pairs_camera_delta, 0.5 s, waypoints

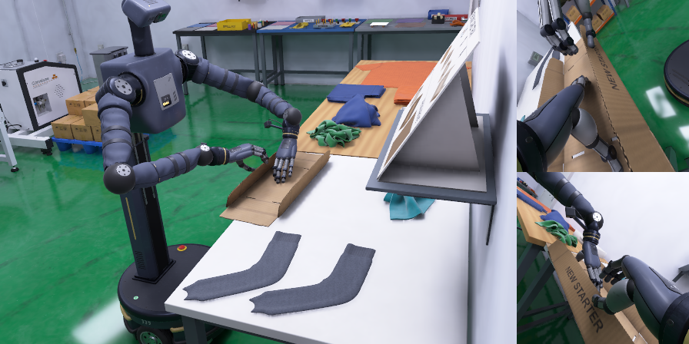R -4 -26 1700, 62 57 54, 69 -73 -1, 36, tips 17 24 124, 21 75 125, 4 75 125, -13 76 122, -28 78 109. L 103 6 1812, 14 89 44, 40 -46 79, 96, tips 16 37 105, 14 -137 97, 1 -150 101, -17 -140 103, -39 -123 85. Base. Camera 1575, -8 -90 -42

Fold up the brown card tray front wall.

R: position x=+23 y=+16 z=-4 rotation rx=-3.0 ry=-2.1 rz=+5.6 grip=-1 thumb thumb_x=-7 thumb_y=+0 thumb_z=+0 index index_x=+0 index_y=+0 index_z=+0 middle middle_x=+0 middle_y=+0 middle_z=+0 ring ring_x=+0 ring_y=+0 ring_z=+0 little little_x=+0 little_y=+0 little_z=+0 | L: position x=-3 y=+13 z=+11 rotation rx=+5.3 ry=+1.1 rz=+0.1 thumb thumb_x=+1 thumb_y=+0 thumb_z=+1 index index_x=+0 index_y=+0 index_z=+1 middle middle_x=+5 middle_y=+9 middle_z=+9 ring ring_x=+5 ring_y=+12 ring_z=+9 | base forward=+0 left=+0 turn_left=+0.0
